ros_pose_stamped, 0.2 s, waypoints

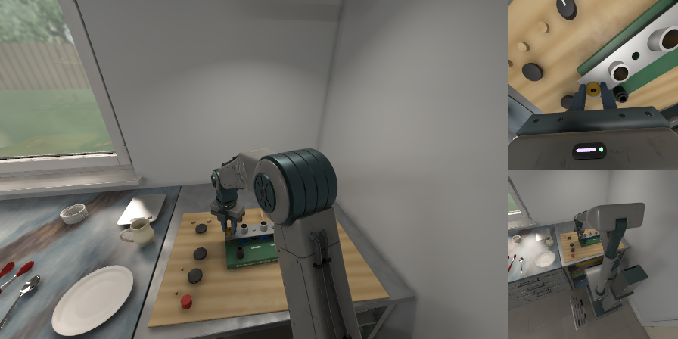R 534 155 1004, 1 0 -100, -52 -86 0, 27. Base. Camera 14 138 1539, 87 -13 -48, -14 -99 0
pose: {position: {x: 0.5344, y: 0.1550, z: 1.0044}, orientation: {x: -0.963, y: 0.269, z: -0.002, w: 0.001}}
gripper: {position: 0.0269}
base: {forward: 0.0000, left: 0.0000, turn_left: 0.000}

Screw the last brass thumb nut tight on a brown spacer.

pose: {position: {x: 0.5343, y: 0.1542, z: 1.0044}, orientation: {x: -0.854, y: 0.520, z: -0.003, w: 0.000}}
gripper: {position: 0.0181}
